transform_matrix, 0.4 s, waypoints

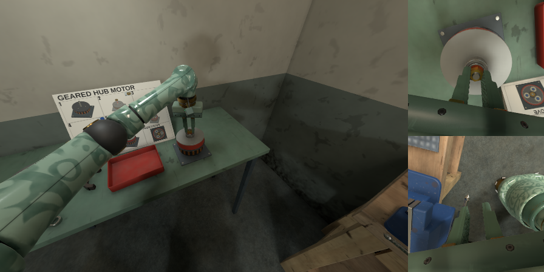R 206 -483 155, -1 -1 -100, -91 41 0, 21. L 629 155 129, 0 0 -100, -13 99 0, 18. Base. Camera 175 14 484, 76 13 -64, 17 -99 0
right matrix: -0.411 -0.911 -0.006 0.206 -0.911 0.411 -0.010 -0.483 0.012 0.001 -1.000 0.155; gripper: 0.021
left matrix: -0.992 -0.129 0.005 0.629 -0.129 0.992 0.001 0.155 -0.005 0.000 -1.000 0.129; gripper: 0.018
base: 0.000 0.000 0.000

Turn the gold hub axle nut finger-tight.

right matrix: -0.411 -0.911 -0.005 0.205 -0.911 0.411 -0.010 -0.483 0.012 0.000 -1.000 0.155
left matrix: -0.751 0.661 0.004 0.629 0.661 0.751 -0.003 0.155 -0.005 0.000 -1.000 0.129; gripper: 0.000
